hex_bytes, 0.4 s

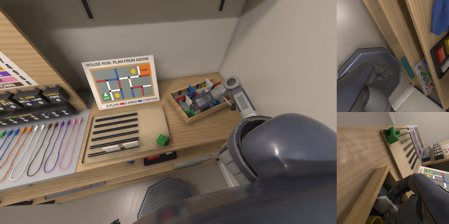R 174 538 445, -19 91 36, -90 -2 -43, 17, tips 15 31 125, 24 62 125, 7 62 125, -10 40 66, -22 39 59. L -256 780 -120, 87 14 47, 31 -90 -30, 96, tips 15 12 123, 21 -106 124, 4 -106 125, -13 -107 122, -28 -104 102. Base. Head -25 52. Camera 1466, 0 79 61, 100 0 0

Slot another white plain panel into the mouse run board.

75D82F6987EB8037DBD2D800800800800800800800800800800800800800800800800800800800800800000800800800800800800800800800800800800800800800800800800800800
